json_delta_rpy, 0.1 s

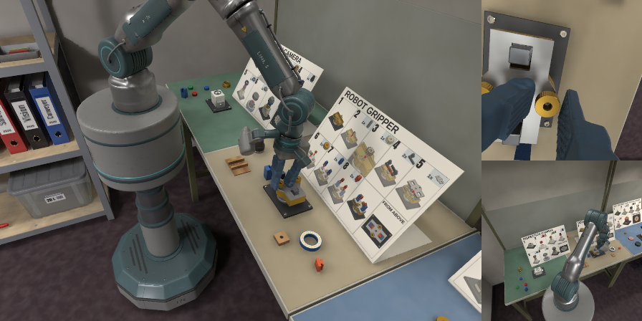R 315 -497 75, -14 2 -99, -98 14 14, 27. Base. Camera -60 -1055 706, 33 70 -63, 91 -42 0

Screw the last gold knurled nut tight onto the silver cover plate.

{"arm": {"position": {"x": 1.0, "y": -1.5, "z": -0.6}, "rotation": {"roll": 0.4, "pitch": -0.2, "yaw": 8.9}}}
